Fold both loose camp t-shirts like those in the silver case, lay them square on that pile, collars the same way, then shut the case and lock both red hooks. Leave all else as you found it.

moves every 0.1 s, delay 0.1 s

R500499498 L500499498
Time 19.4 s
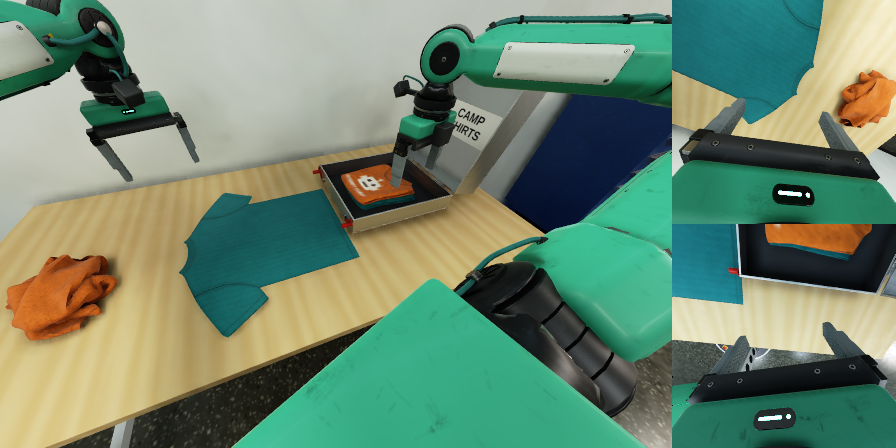C544 R545566360500600500580500561110e627510317 L414557353500600500420500440110e388515264 E463544

B502500495
B507500481
B513500463
R500500501 B519499448
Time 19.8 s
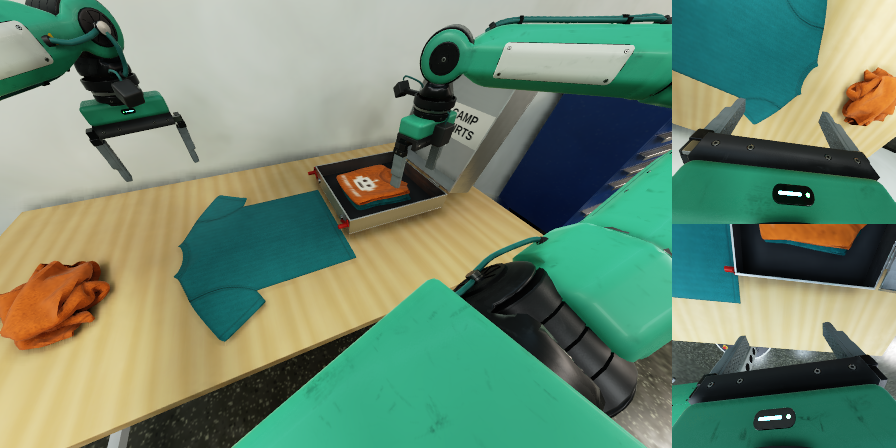C544 R545565360500600500579500561110e627510318 L414557353500600500420500440110e388515263 E463544

B522499439
B523499437
B522499441
B518499451
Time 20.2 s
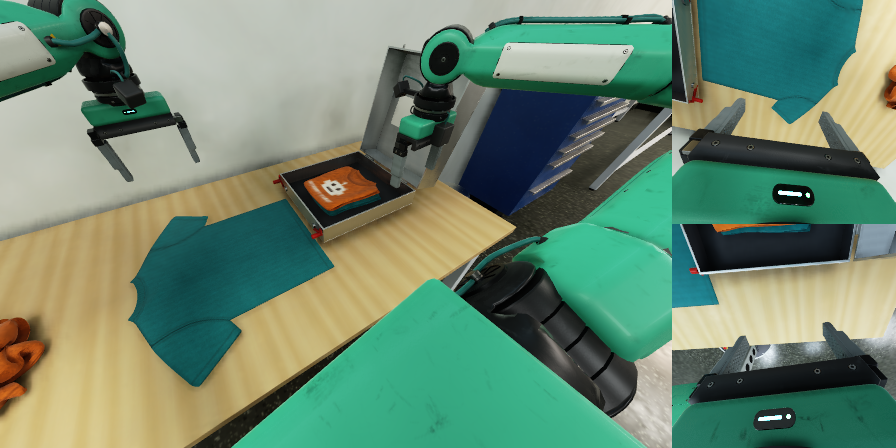C544 R545566360500600500580500561110e626510318 L415557353500600500420499440110e388515261 E463544

B512499466
B505499485
hold
hold
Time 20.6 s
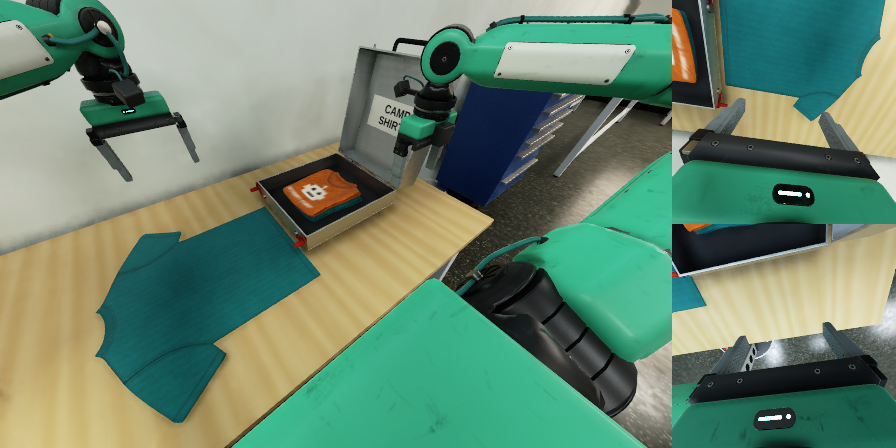C544 R545566360500600500579500561110e627510316 L415557353500600499420499440110e388515264 E463544

hold
hold
L500500500
hold
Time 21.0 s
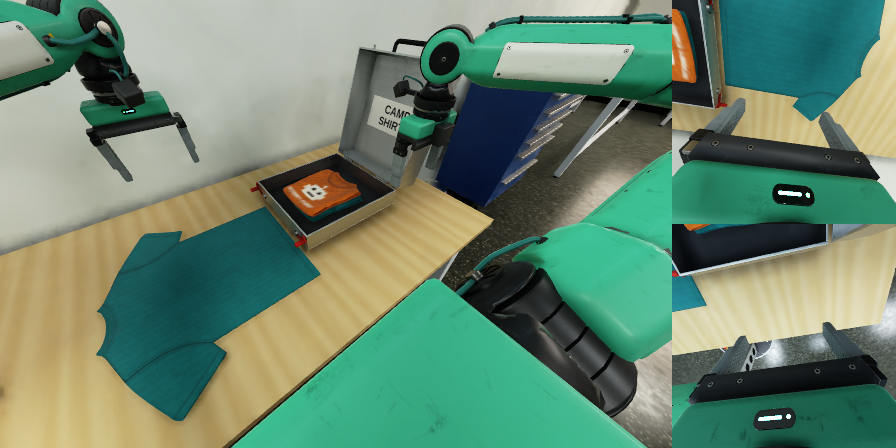C544 R545566360500600500580500561110e627510317 L414557353500600500420500440110e388515264 E463544

hold
E502500
E519503
E548507
E582513
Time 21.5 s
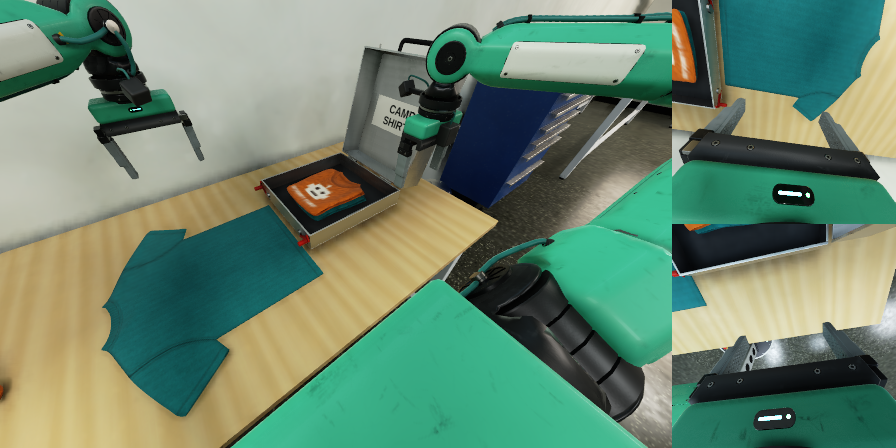C544 R549566358500600500582500558110e630510312 L419557357500600500418500443110e390515269 E465545

E607516
E614518
E601515
E570511
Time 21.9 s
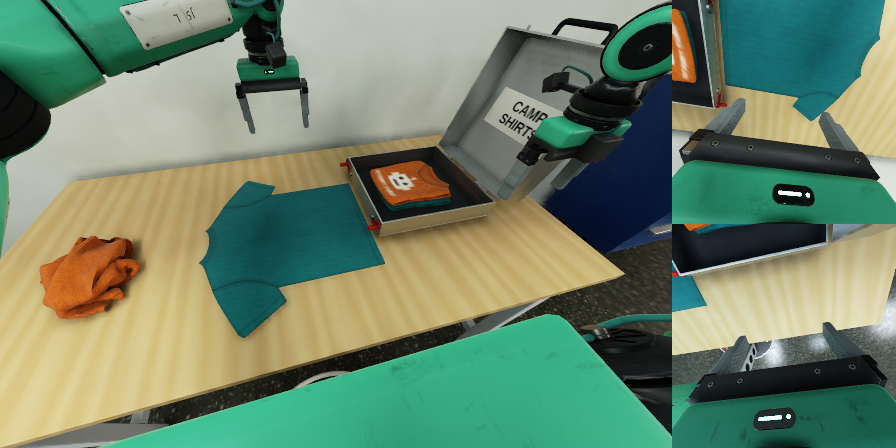C548 R598564328500600500598500518110e652509252 L479556381500600500402500482110e415514314 E490548

hold
hold
hold
hold
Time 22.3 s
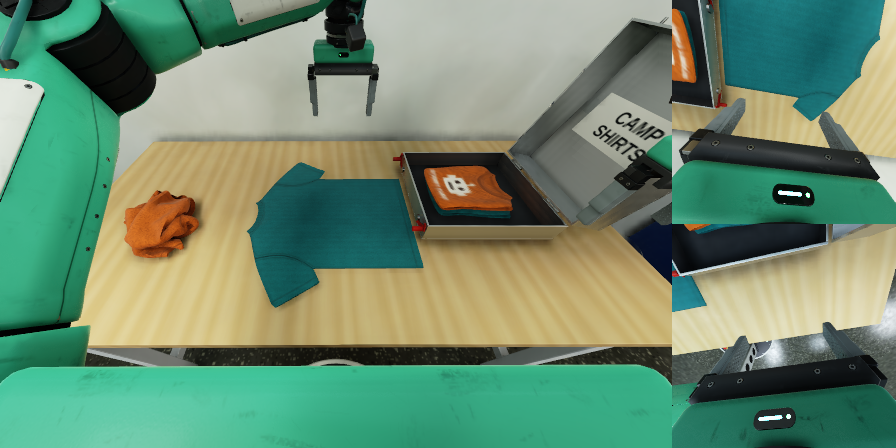C550 R614564310500600500600500500110e653508225 L506555383500600500400500500110e431513328 E500550

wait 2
L497502501500498500500
L495505503500495500494
L493509505500492500500
L491511506500490500493
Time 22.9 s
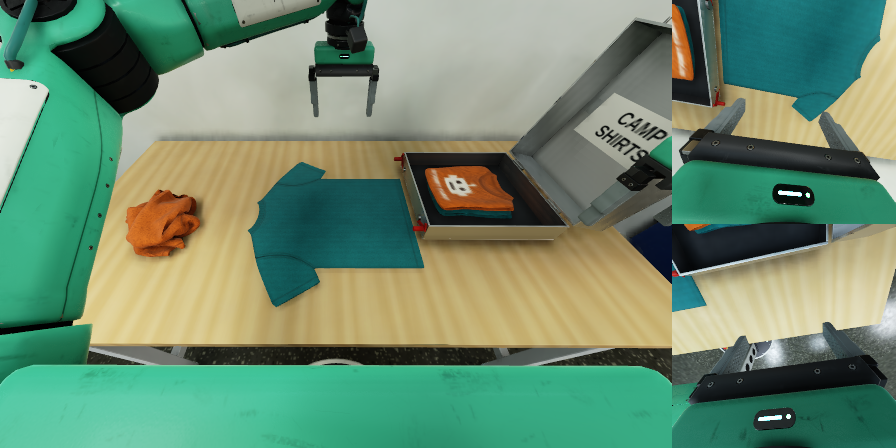C550 R614564310500600500600500500110e653508225 L506556384499600500400499497104e431514329 E500550

L488514508500487500500
L487517510500485500493
L486519512500484500500
L486519512501482500493
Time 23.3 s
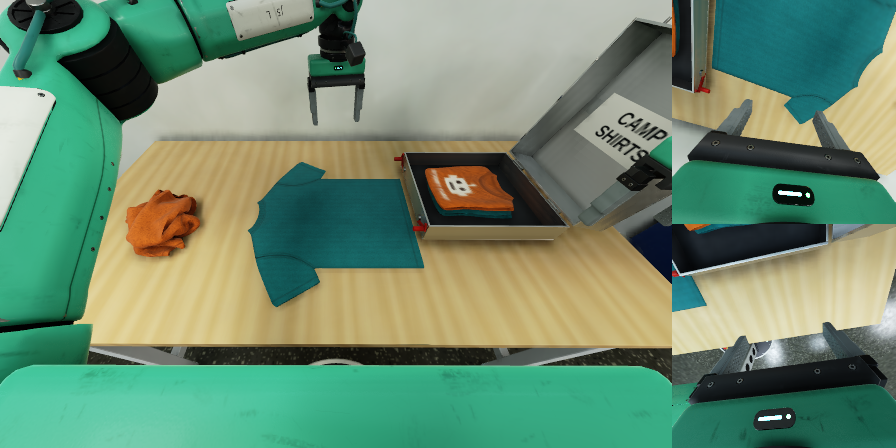C550 R614564310500600500600500500110e653508225 L502563388499600499402499479090e429517330 E500550

L485519512501482500500
L485519512500482499494
L486519512500482499500
L486519512501481500493
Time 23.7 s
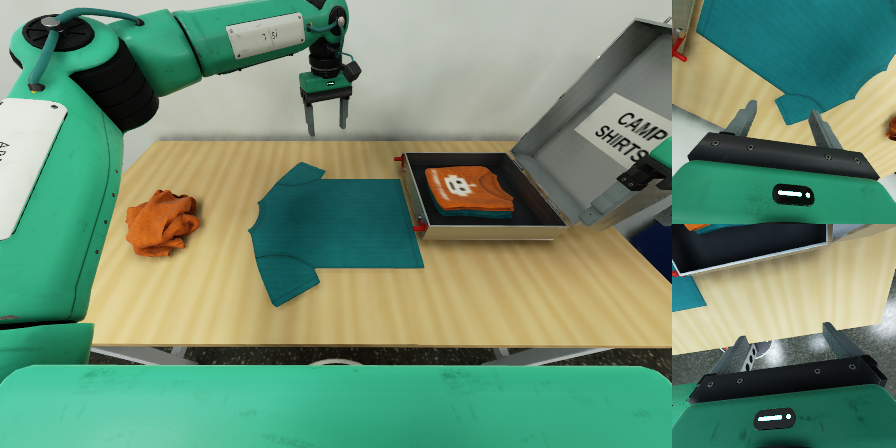C550 R614564310500600500600500500110e653508225 L496571394500600500411500454077e427521331 E500550

L486519511500481500500
L486519511500481500493
L485519512500481500500
L486519512501482500493
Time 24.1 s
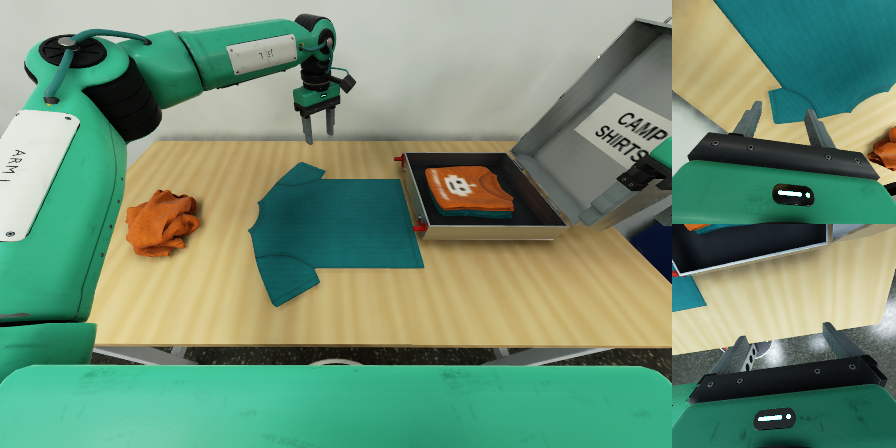C550 R614564310500600500600500500110e654508225 L490580399500600499428500431063e425525332 E500550

L486519512501482500500
L485519512500481500493e502508502
L485519512500481500500
L486518512501482500494
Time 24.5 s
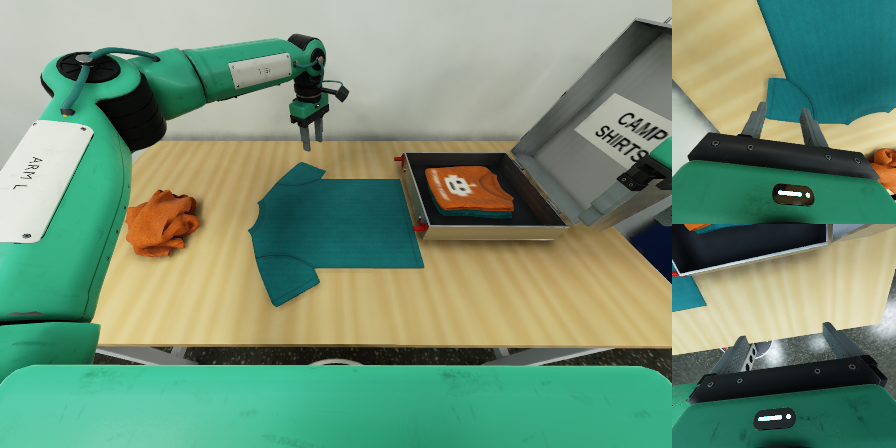C550 R614564310500600500600500500110e654508225 L484589405500600499449499414049e424529333 E500550

L487519511501482500500
L486519512500482500493
L486519511500483500500
L487517511501484500496
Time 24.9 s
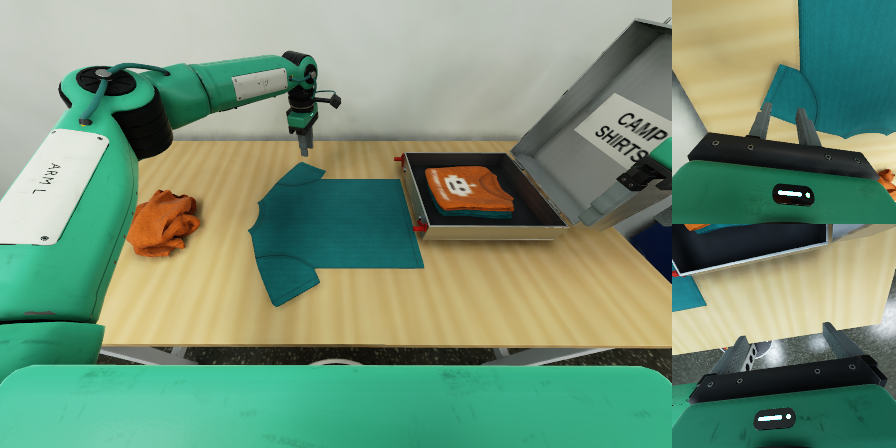C550 R614564310500600500600500500110e654508225 L479597410500600500474500403036e425534334 E500550

L488515509501486500500
L490513508500489500500
L492510506500492500500
L494507503500494500500
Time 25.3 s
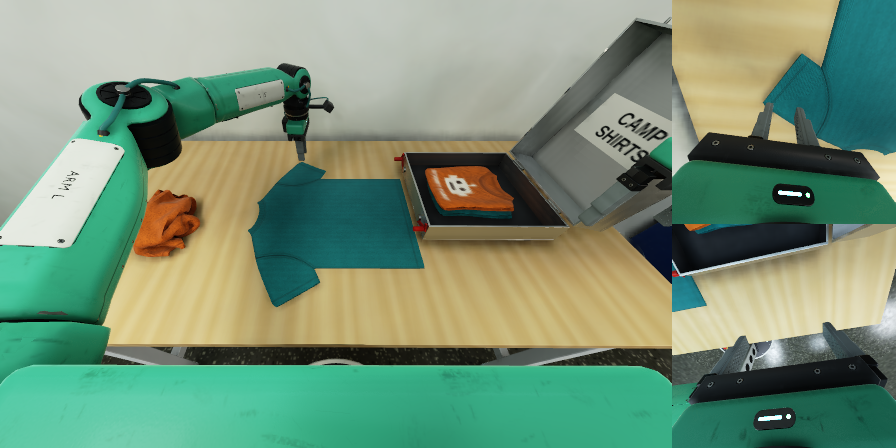C550 R614564310500600500600500500110e654508225 L474604415500600500495500400032e426538335 E500550

L496502501
L498500500501499500497
L499499499
hold
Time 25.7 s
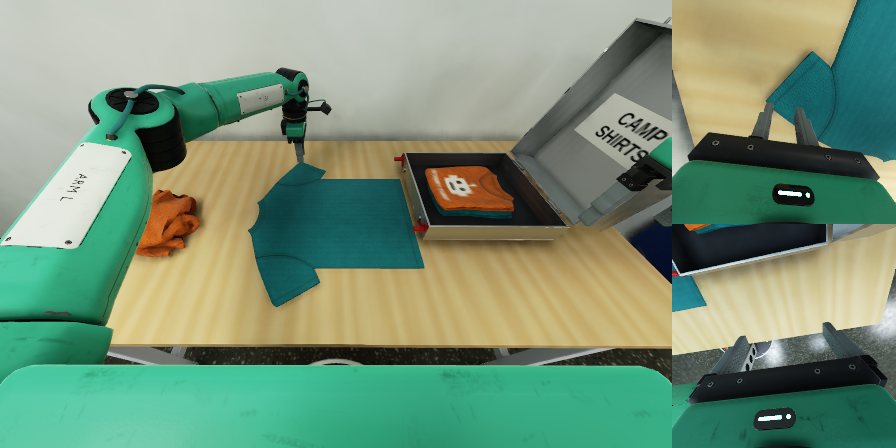C550 R614564310500600500600500500110e654508225 L473606416500600500501500400029e426540335 E500550

hold
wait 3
L499498498
hold
hold
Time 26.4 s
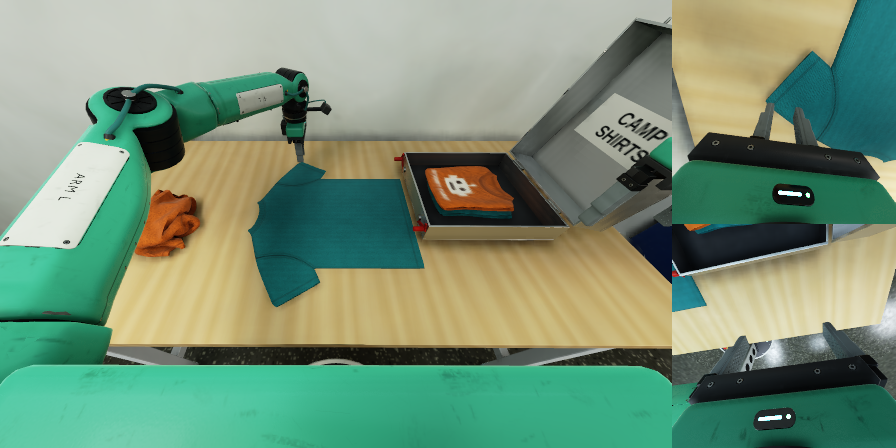C550 R614564310500600500600500500110e654508225 L473606416500600500501500400029e426540335 E500550

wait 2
R500500499500500501500
R501501500501499502500
R502503501501498503500
R502504502502497504500e508518502
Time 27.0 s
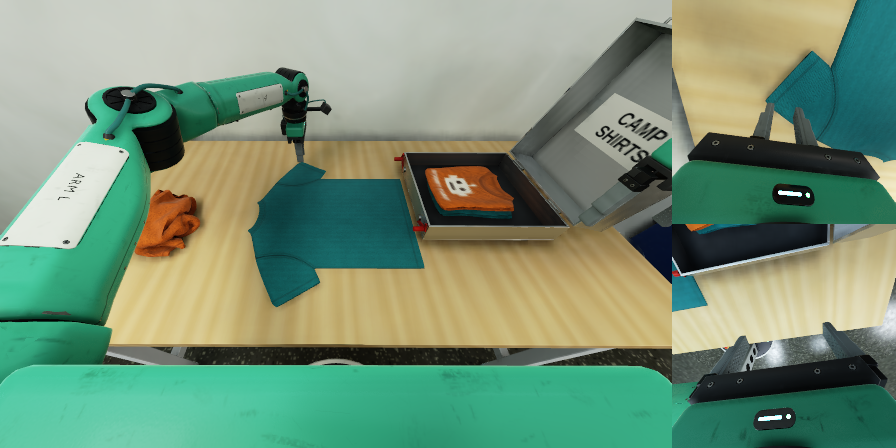C550 R615565310498600500600502501110e654510225 L473606416500600500501500400029e426539335 E500550

R502506503502496506500e510524504
R502508505502495507500e512528504 L499498499
R501510507503494508500e512532506
R499512509503493509500e512536509
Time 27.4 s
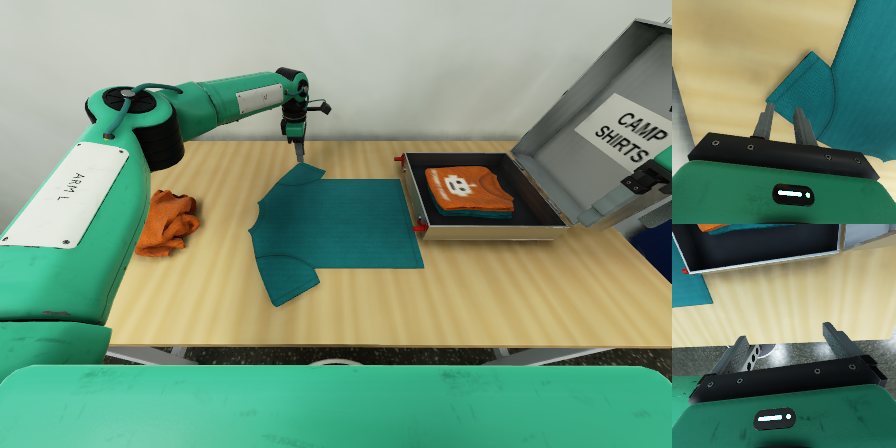C550 R616568312488599503599512508110e658519225 L473606416500600500501500400029e426540335 E500550

R496513511503492509500e512539512
R493515514503490509500e511541519
R490516518504489509500e510545523
R486517521504488509500e507544530
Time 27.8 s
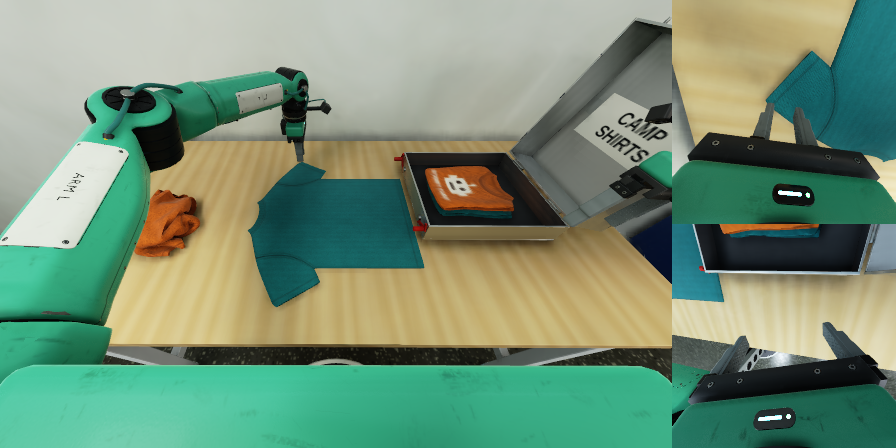C550 R614574318474596505594525521110e663534229 L473606416500600500501500400029e426539335 E500550

R480516523504486509500e505542535
R474515525504484508500e501541541
R469513528504482507500e497537547 Le503501500
R465511529505481505500e493530552
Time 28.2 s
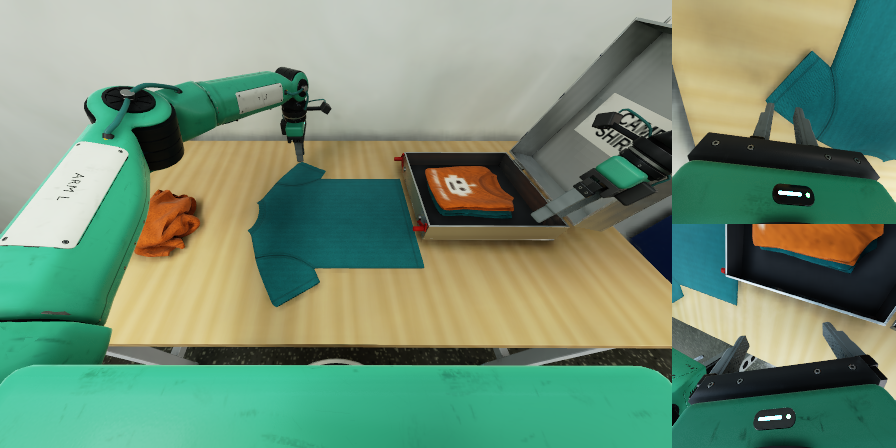C550 R605581328461592503584535543110e664552242 L473606416500600500501500400029e426540335 E500550

R459507530506480503500e490522554
R456504529505479502500e486514557
R454500528505479500500e482508558
R453497526506479498500e478502558
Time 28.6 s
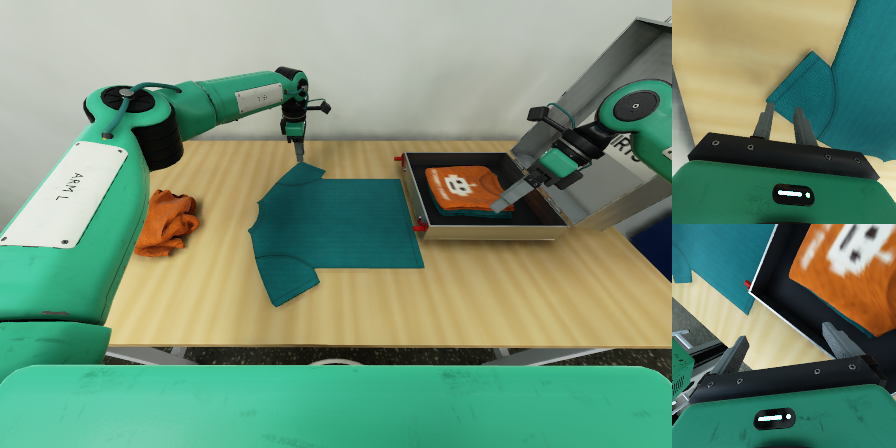C550 R588584341457590496565534568110e660561265 L473605416500600500501500400029e426539335 E500550

R453495524506479496500e477493554
R455493521506479494500e475485551
R456491519507480493500e471480550
R459490516507481492500e471477545
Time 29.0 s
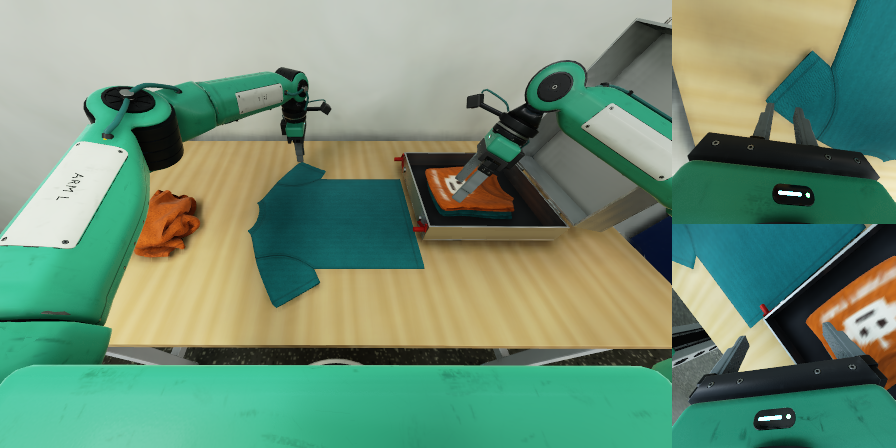C550 R569582351465593491542524587110e650559288 L473606415500600500501500400029e426539335 E500550

R462489514506482491500e470474539
R466488512506484491500e470470534
R471489510506485490500e472471528
R475489509506487490500e472471524
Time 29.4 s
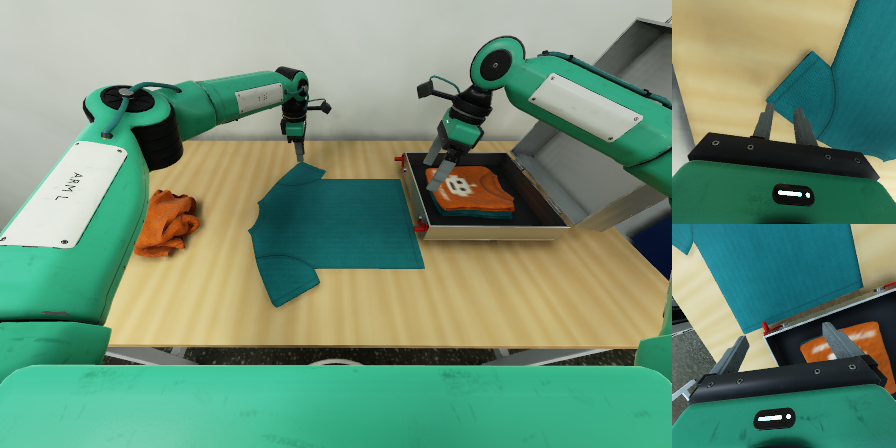C550 R554578357480598492520512597110e638547305 L473606415500600500501500400029e426539335 E500550

R478489508505489491500e474474520
R483490506504491492500e477476515
R487491505504492493500e480480512
R490493503503494494500e484485509
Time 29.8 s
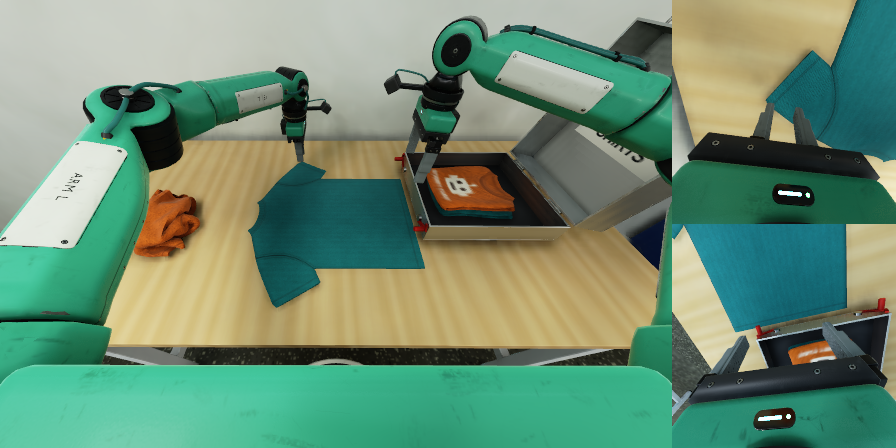C550 R545574361494600497505504600110e628535313 L473606415500600500501500400029e426539335 E500550

R492494502503496495500e487488507
R495496501502497497500e492493504
Re495498503
hold
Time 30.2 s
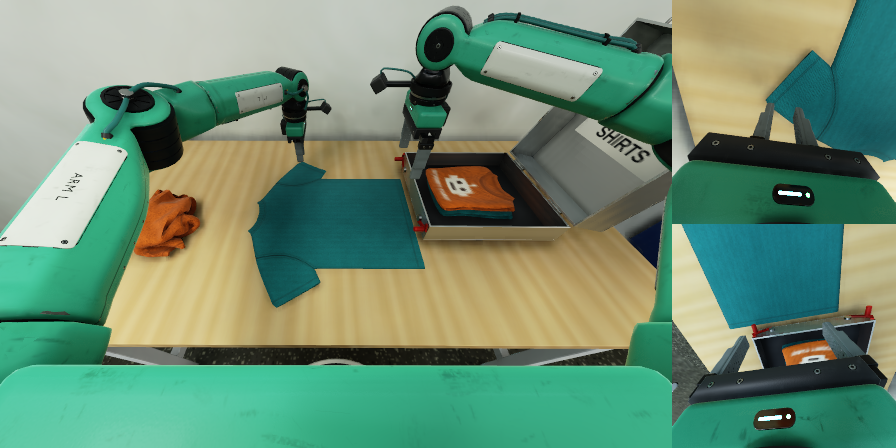C550 R543572362500600500499500600110e623529315 L473606415500600500501500400029e426539335 E500550

hold
R499499499
hold
R499498498
R499498498
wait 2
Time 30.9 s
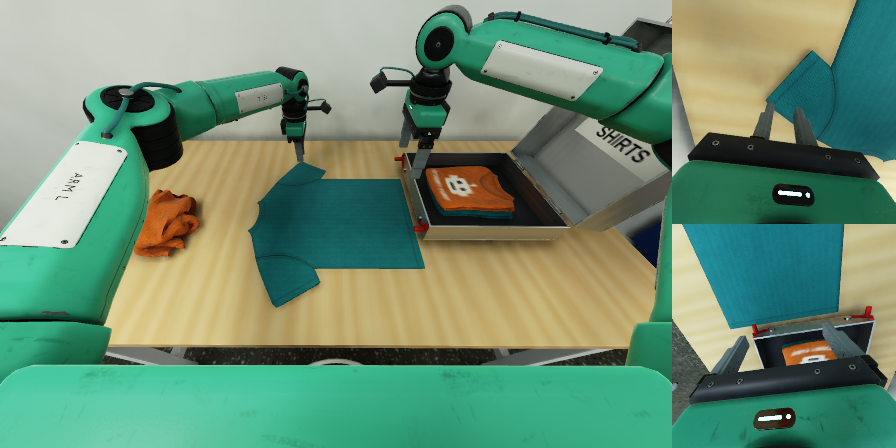C550 R542572362500600500499500600110e623529315 L473606415500600500501500400029e426539335 E500550

R501502510500500499489
R503506523500500499466
R504512536
R506518543501501500470e484509513
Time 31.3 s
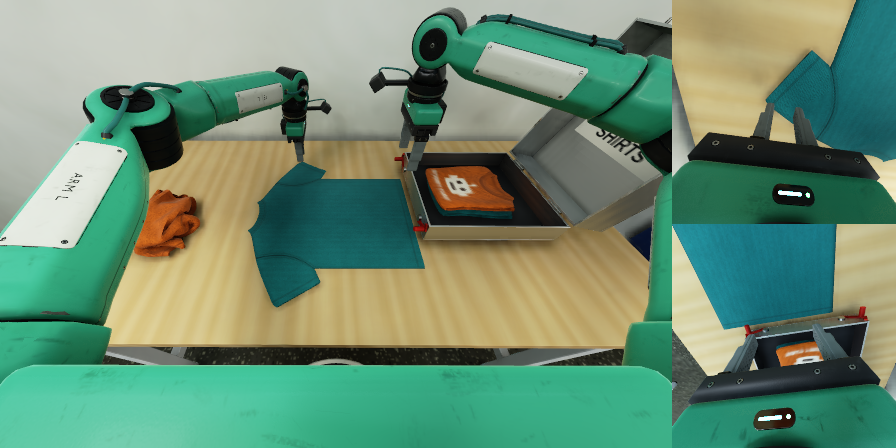C550 R543574369500600499499501600076e621530317 L473606415500600500501500400029e426539335 E500550

R506523542e483509513
R506526537501500500475
R505529530
R506532524
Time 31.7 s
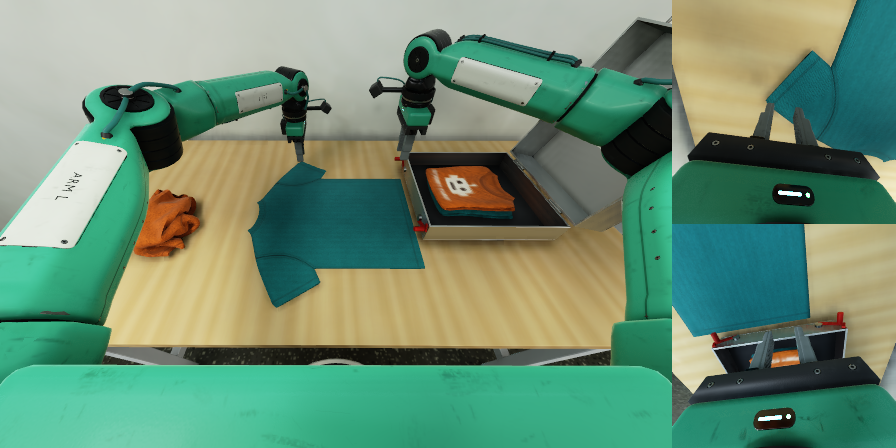C550 R546584386500600499500501600030e615534322 L473606415500600500501500400029e426539335 E500550

R504537517
R504539512
R502535507e494515505
R501526503e496510503
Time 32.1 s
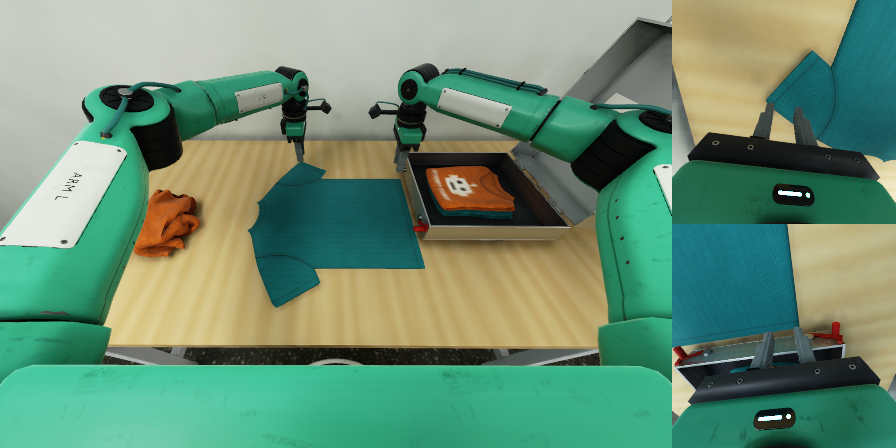C550 R548600393500600500500500600030e612543324 L473605415500600500501500400029e426539334 E500550

R500513500e498509502
R500503499e498506502
R500499499e497502502
hold
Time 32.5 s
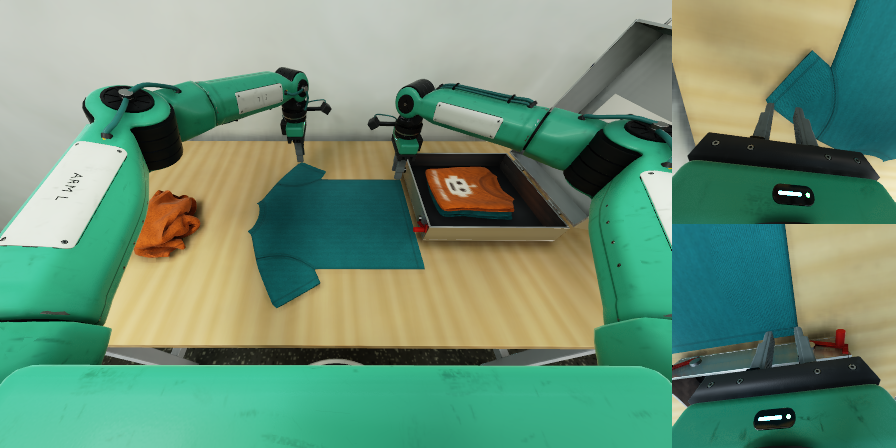C550 R548606394500600500500500600030e611546325 L473606415500600500501500400029e426539335 E500550

hold
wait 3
R500498499
hold
hold
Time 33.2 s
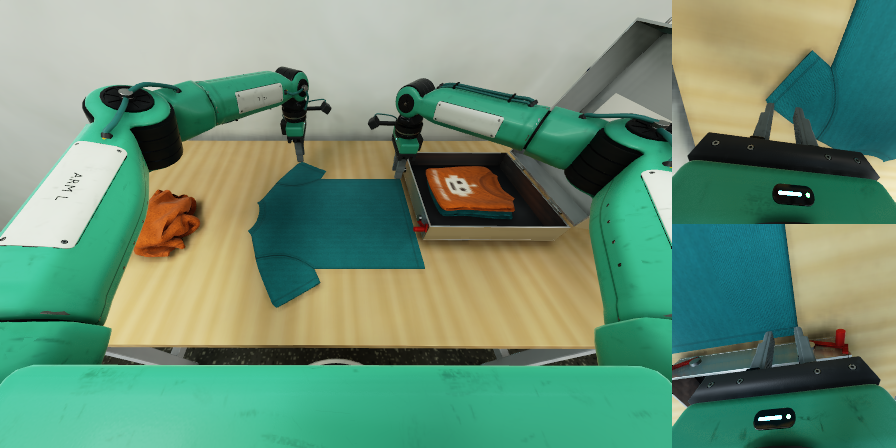C550 R548606394500600500500500600030e611546325 L473606415500600500501500400029e426539335 E500550

R500499499
hold
R500502499 L499502498
R500506498 L499506498
R501511498 L498511499
R501514498500500499500 L498514499
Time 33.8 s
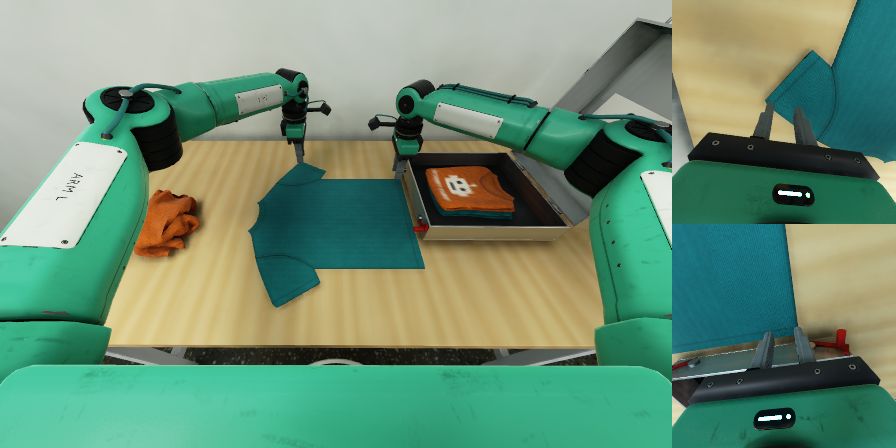C550 R548607394500600500500500600030e612546325 L473607415500600500501500400029e425540335 E500550

R501514498 L498514498
R500512498 L498512498499500500500
R500507498 L499508498
R500503499
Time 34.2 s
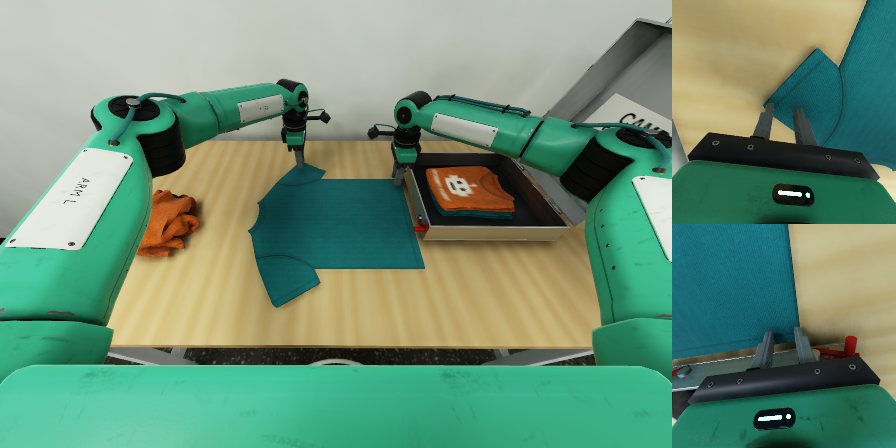C550 R548613393501600500500500600030e612549325 L472613415500600500501500400029e425543335 E500550

R500500499
hold
hold
L499500499
R500501499 L499501499
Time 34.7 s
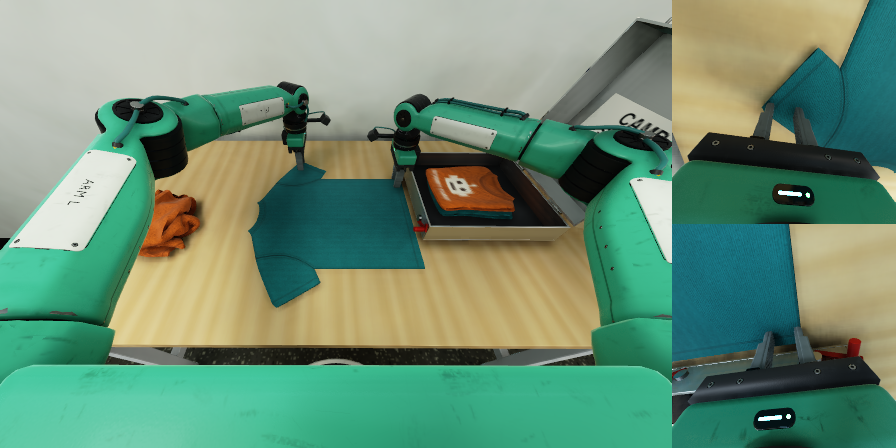C550 R549614393501600500500500600030e612550325 L472614415500600499500499400029e426543335 E500550

R500502499 L500502499
R500502499 L500502498
R499502499 L500503498
R499502499 L499503499
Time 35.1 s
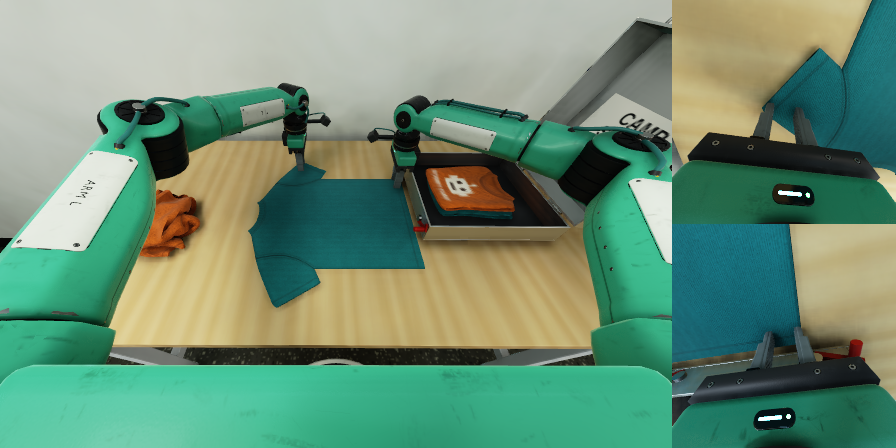C550 R549615393501600500500500600030e612550325 L472615415500600499500499400029e426544335 E500550

R499502499 L499502499
R500502499 L499503499
R500502499
hold
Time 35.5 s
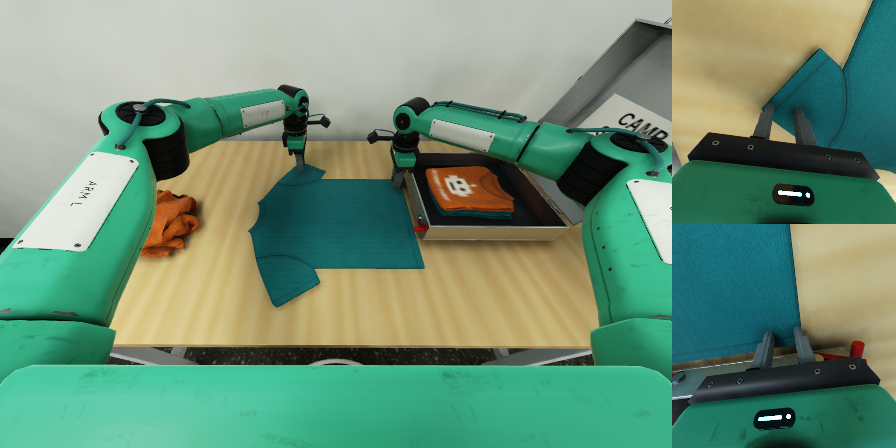C550 R549616393501600500500500600030e612551325 L472616415500600500501500400029e426545336 E500550

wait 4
R499503499500500500490 L499503498500500500492
R499503498500500500490 L499502497
R500502497500500500494 L499502497500500500490
R500502497 L499503497500500500495
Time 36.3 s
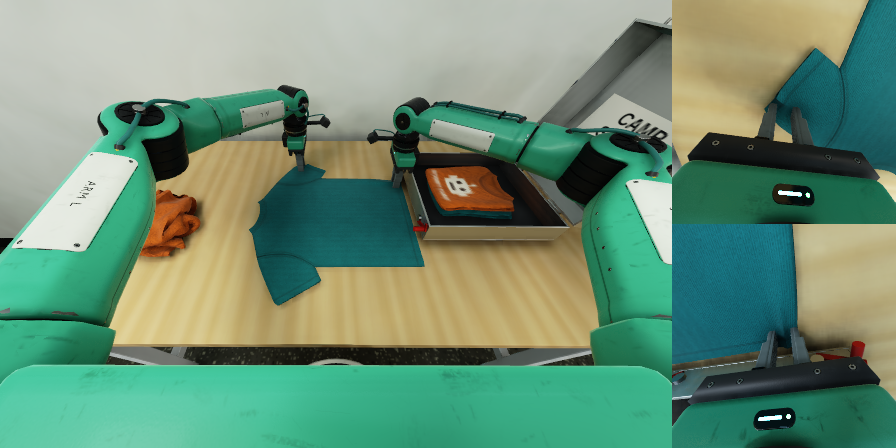C550 R548616393501600500500500600020e612551325 L472616415500600500501500400021e425545336 E500550

R500502497500500500493 L500503496500500500497
R500502496 L499502496
R500502496500500500497 L499502496499501500492
L499503496
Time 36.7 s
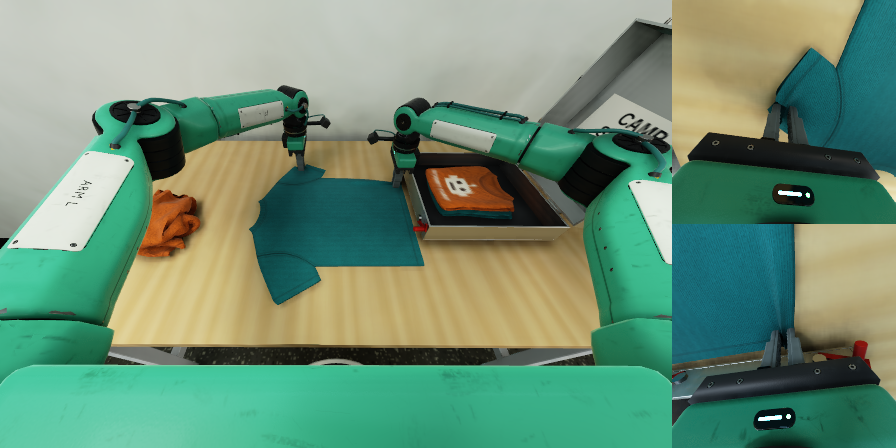C550 R549616392500600500500500600010e613551325 L472616414501600500501500400012e424544335 E500550

R500503497 L499503496500500500495
R500502496 L499503496
L499502496
hold
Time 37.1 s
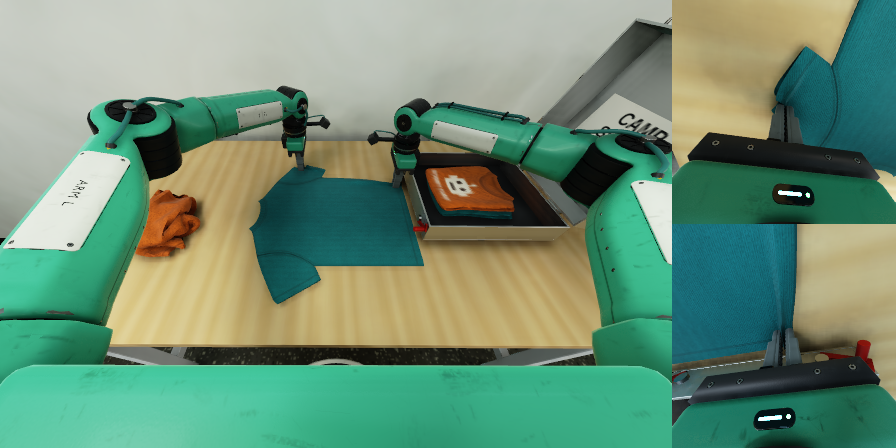C550 R548616392500600500500500600006e613551325 L472616413501600500500500400002e423544335 E500550

L499503498
R500503498
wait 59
R500502498 L500502498
hold
R500501498
L499501498
hold
hold
R500501499500500500495
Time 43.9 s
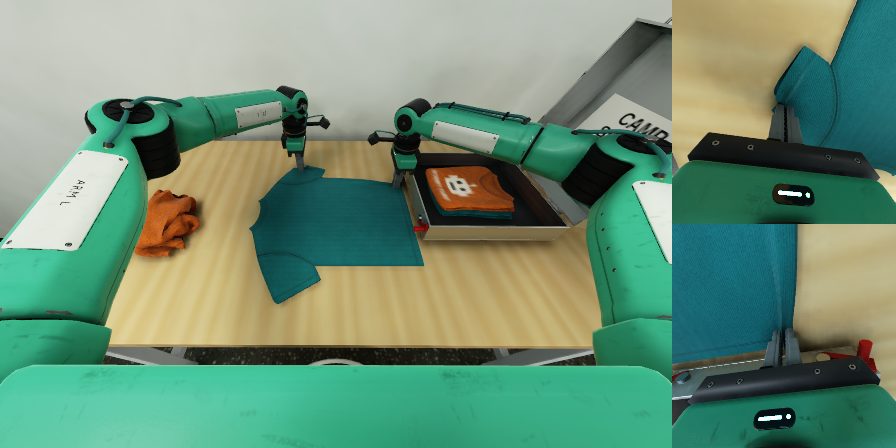C550 R549616391500600500500500600006e614551324 L472616413501600500500500400002e422543335 E500550

L500501499
hold
hold
hold
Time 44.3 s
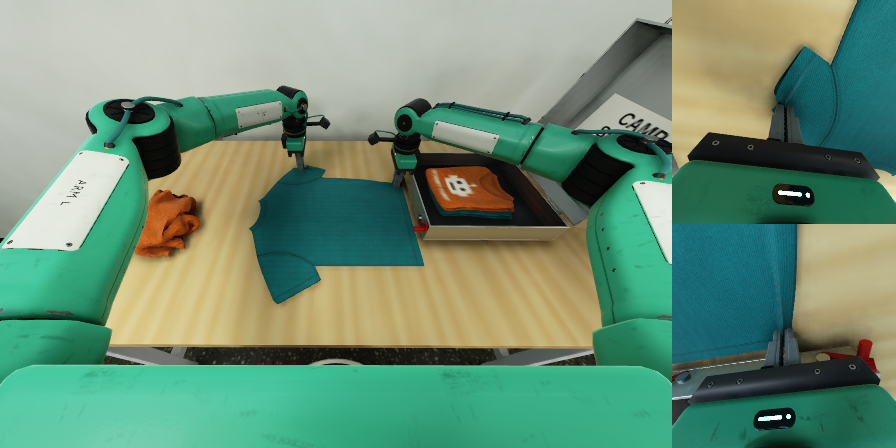C550 R549616391500600500500500600004e614551324 L472616413501600500500500400002e423544335 E500550

R500499498 L500496497
R500497498501499500500 L500490495501500501500
R499494497502499500500 L499482492502500501500
R499492495504500500500 L499476489503500500500
R499491495504500500500 L499474486504500500500
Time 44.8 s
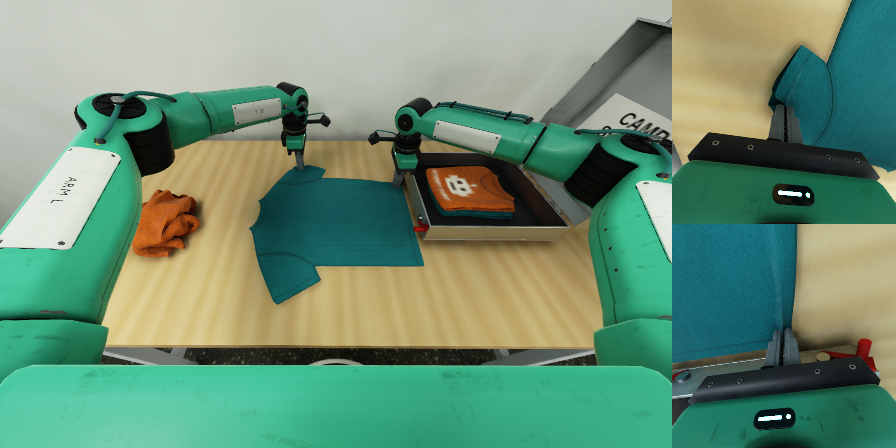C550 R548615390500600501499499600004e614551323 L472612411500600501500501400002e420540334 E500550

R500491495504500500500 L500475484504500500500
R500493495505500500500 L500478483505500500500
R500494494505500500500 L500481481505499500500
R499494493505500500500 L500482479505499500500
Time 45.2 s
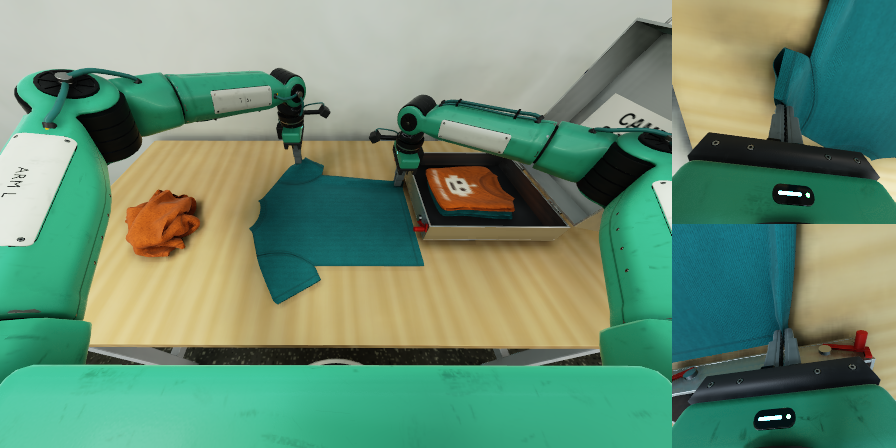C550 R548612389500600508499492600004e618549322 L472602405500600508500508400002e412532330 E500550

R500494493506500500500 L500483477505500500500
R500495493506499500500 L499485475505500500500
R500496493506500500500 L500487473505500500500
R499497493506500500500 L500489472506500500500
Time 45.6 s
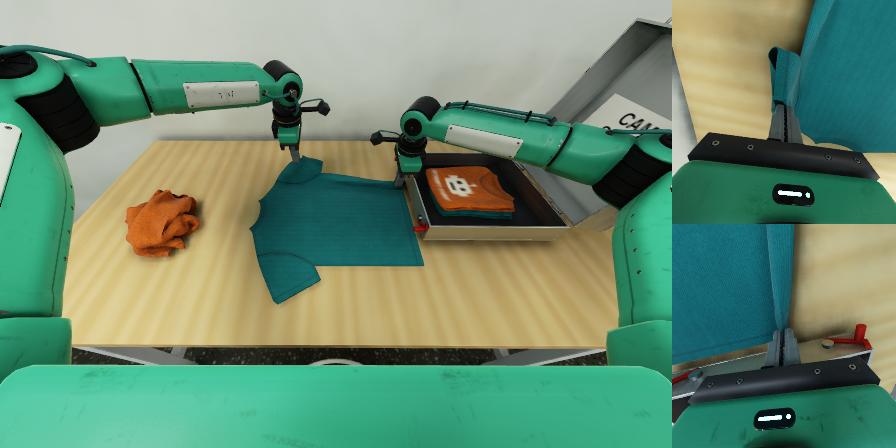C550 R549610386500599516499484599004e622548319 L472595396499599516501516401002e404525326 E500550

R500497493506500499500 L499492473506500500500e486487489
R500498494505500500500 L499494478504500500500
R500499495503500500500 L500496484502500500500
L500499491501500500500
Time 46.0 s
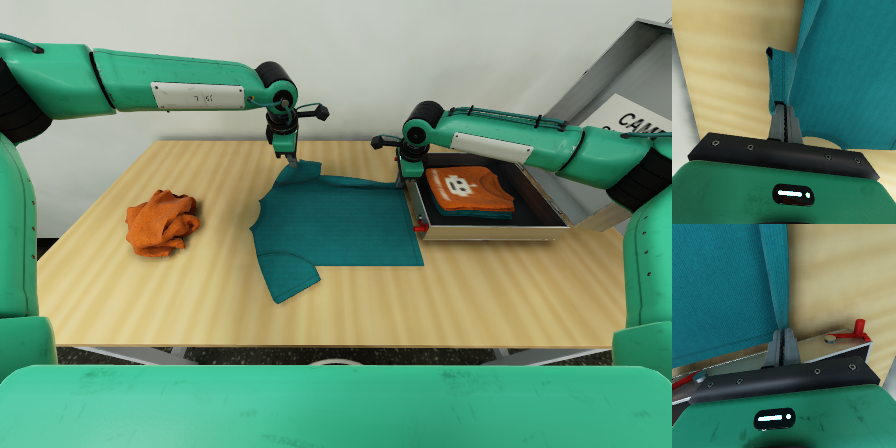C550 R549609384500597524499476597004e625548317 L472592385499597524501524403002e397519321 E500550

R500499499501500500500
L500499499
hold
hold
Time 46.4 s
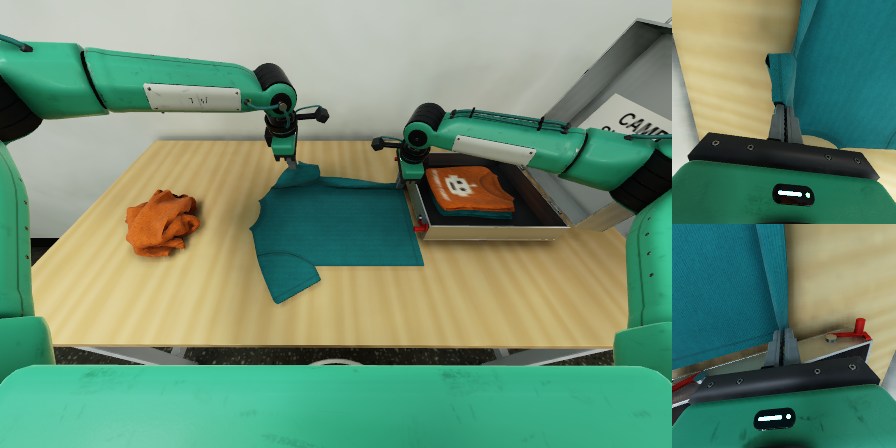C550 R549609383500597526499474597004e626548316 L472592383499597525501525403002e396519320 E500550

hold
R500500499
hold
hold
